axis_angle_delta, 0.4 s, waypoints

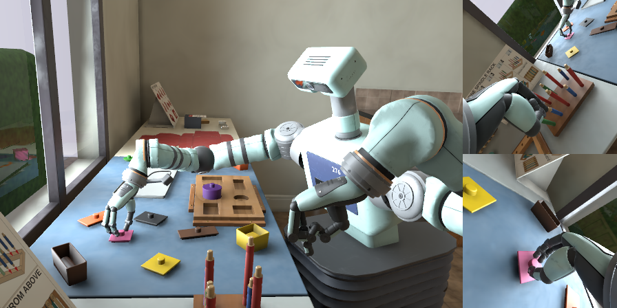R 680 -129 824, 0 -1 -100, 87 49 0, 16, tips 13 27 103, 19 56 105, 5 55 104. L 476 354 1001, 0 0 -100, -87 49 0, 0, tips 18 -37 68, 14 -41 105, 5 -37 63. Base. Camera 753 699 1247, -39 -88 -26, -92 39 5

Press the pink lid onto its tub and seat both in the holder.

right position: 0.0 0.0 -0.2; gripper: 1.7; thumb: -0.1 -0.1 0.2; index: 0.1 -0.3 0.1; middle: 0.0 -0.2 0.1
left position: 0.0 0.0 0.0; thumb: 0.0 0.0 0.0; index: -0.1 -0.1 0.0; middle: 0.0 0.0 0.0
base: 0.0 0.0 0.0
